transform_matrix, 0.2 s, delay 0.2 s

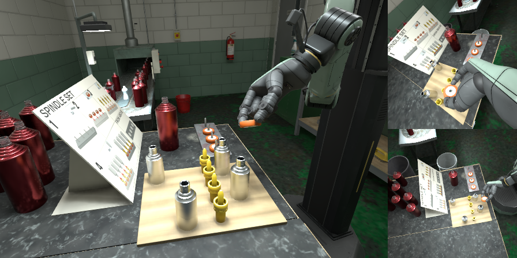R 595 297 205, 68 45 -57, 16 -86 -49, 24, tips 20 27 148, 20 85 149, 8 54 76, -14 51 67. Base. Camera 849 704 391, -25 -88 -41, -96 29 -4
matrix: 0.712 0.163 0.683 0.595 -0.237 -0.859 0.453 0.297 0.661 -0.485 -0.573 0.205; gripper: 0.024; thumb: 0.020 0.027 0.148; index: 0.020 0.085 0.149; middle: 0.008 0.054 0.076; ring: -0.014 0.051 0.067
base: 0.000 0.000 0.000

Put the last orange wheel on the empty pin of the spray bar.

matrix: 0.655 0.421 0.628 0.584 -0.084 -0.785 0.614 0.224 0.751 -0.454 -0.479 0.267; gripper: 0.009; thumb: 0.022 0.050 0.142; index: 0.023 0.062 0.144; middle: 0.008 0.053 0.076; ring: -0.014 0.051 0.068
